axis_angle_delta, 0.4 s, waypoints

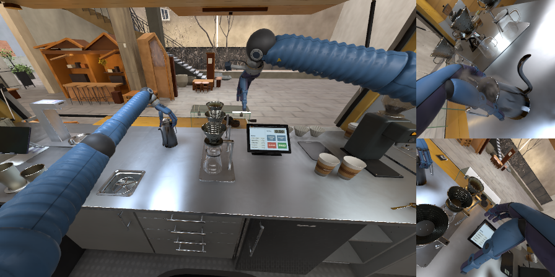R 712 -115 405, 0 0 -100, 100 0 0, 116, tips 15 -27 139, 23 111 142, 6 111 142, -11 111 137. L 950 344 157, 0 0 -100, 2 100 0, 75, tips 14 4 145, 24 -86 142, 6 -86 142, -10 -79 138. Camera 91 5 608, 84 4 -54, 5 -100 0

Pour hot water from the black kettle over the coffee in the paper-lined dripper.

right position: 0.0 0.0 0.0
left position: 0.2 -0.2 0.0; rotation: 0.00 -0.01 1.00 17.6; gripper: 6.0; thumb: 0.2 -2.9 0.3; index: -0.3 2.3 -0.4; middle: 0.0 1.4 -0.3; ring: 0.0 0.1 0.0
